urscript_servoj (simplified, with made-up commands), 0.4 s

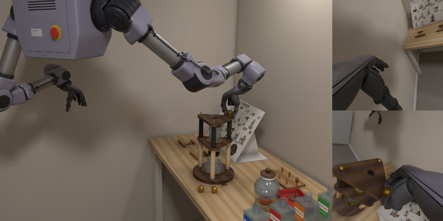R joints 32 33 63 64 -94 -82, 530 -450 301, 1 -1 -100, 32 95 -1, 23, tips 15 29 124, 22 67 125, 5 67 125, -11 40 66, -27 37 59. L joints -27 14 133 7 -68 10, 333 306 291, 0 -1 -100, -100 0 0, 96, tips 15 12 123, 26 -105 124, 5 -106 125, -16 -106 122, -40 -102 103. Torso joints 777. Base. Camera -827 -835 706, 85 45 -27, 47 -88 -1
right: servoj([0.5670, 0.5752, 1.0972, 1.1184, -1.6475, -1.4310])
right: rq_move(193)
right: set_thumb([0.015, 0.029, 0.124])
right: set_index([0.022, 0.067, 0.125])
right: set_middle([0.005, 0.067, 0.125])
right: set_ring([-0.011, 0.040, 0.066])
right: set_little([-0.027, 0.037, 0.059])
left: servoj([-0.4702, 0.2485, 2.3186, 0.1240, -1.1877, 0.1782])
left: rq_move(0)
left: set_thumb([0.015, 0.012, 0.123])
left: set_index([0.026, -0.105, 0.124])
left: set_middle([0.005, -0.106, 0.125])
left: set_ring([-0.016, -0.106, 0.122])
left: set_little([-0.040, -0.102, 0.103])
set_torso([0.777])
set_base([0.000, 0.000, 0.0000])

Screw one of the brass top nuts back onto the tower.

right: servoj([0.8233, 0.4865, 0.7088, 0.9196, -1.8471, -1.9206])
right: rq_move(244)
right: set_thumb([0.016, 0.043, 0.120])
right: set_index([0.022, 0.061, 0.123])
right: set_middle([0.005, 0.060, 0.123])
right: set_ring([-0.011, 0.040, 0.063])
right: set_little([-0.027, 0.037, 0.057])
left: servoj([-0.4720, 0.2511, 2.3196, 0.1257, -1.1879, 0.1803])
